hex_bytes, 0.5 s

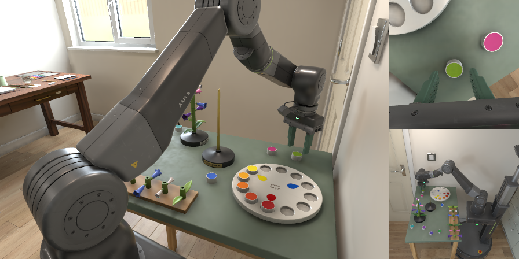R 331 409 704, 0 100 0, -49 0 87, 50. Base. Camera 1258, -1 43 90, 100 3 0

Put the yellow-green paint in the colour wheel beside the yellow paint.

8048039238008008008B8800800800
